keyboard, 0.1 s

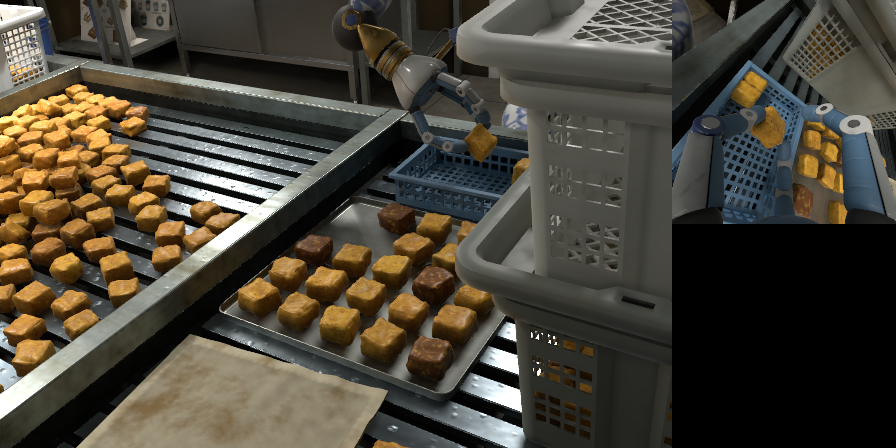R 167 470 1039, 67 54 -51, -51 -16 -85, 49, tips 0 -32 146, 28 16 146, -29 17 146. Base. Camera 590, -5 51 86, 100 10 0

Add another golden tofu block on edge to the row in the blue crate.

> d7 f1 w6 q3 l2 x2
